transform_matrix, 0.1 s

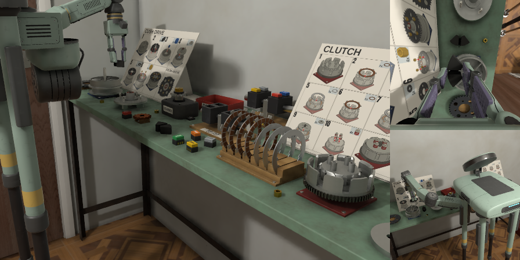R 608 429 157, -1 -11 -99, -100 0 1, 33. Base. Camera -61 -1011 356, 57 76 -31, 81 -59 1
matrix: 0.005 -1.000 -0.011 0.608 -0.994 -0.004 -0.110 0.429 0.110 0.011 -0.994 0.157; gripper: 0.033
base: 0.000 0.000 0.000

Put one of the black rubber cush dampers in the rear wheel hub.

matrix: -0.004 -1.000 -0.007 0.604 -0.995 0.004 -0.102 0.459 0.102 0.007 -0.995 0.148; gripper: 0.000
